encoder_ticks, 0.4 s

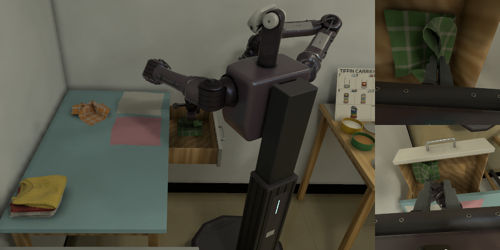R joints 141 58 -122 136 -63 23 110, 377 -144 1086, 14 27 -95, -87 49 1, 21. L joints 89 21 -125 93 -33 -22 40, 538 26 814, 42 -22 -88, 78 -40 48, 3. Torso joints 749. Base. Camera -825 849 1868, 71 -42 -57, -48 -87 4
3657,2711,664,3597,1336,2306,3301,21,3065,2282,623,3109,1671,1795,2505,3,749,0,0,2048

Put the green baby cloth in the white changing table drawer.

3659,2711,666,3596,1334,2310,3301,21,2970,2379,602,3177,1878,1648,2332,5,747,0,0,2048
